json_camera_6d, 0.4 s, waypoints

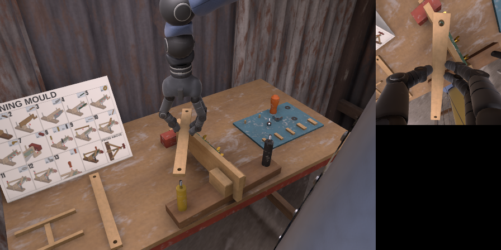R -11 4 972, 4 82 57, 100 1 -9, 26, tips 0 -24 176, 15 24 177, -15 24 178. Base. Camera 1593, -3 -81 -59
{"arm": {"position": [-0.011, 0.004, 0.972], "rotation": [0.075, -0.574, 0.815, 0.996, 0.009, -0.086], "gripper": 0.026, "thumb": [0.000, -0.024, 0.176], "index": [0.015, 0.024, 0.177], "middle": [-0.015, 0.024, 0.178]}, "base": [0.000, 0.000, 0.000]}

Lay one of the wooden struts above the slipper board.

{"arm": {"position": [-0.010, 0.011, 0.979], "rotation": [0.076, -0.572, 0.816, 0.996, 0.011, -0.085], "gripper": 0.011, "thumb": [0.000, 0.000, 0.165], "index": [0.015, 0.005, 0.170], "middle": [-0.015, 0.004, 0.171]}, "base": [0.000, 0.000, 0.000]}
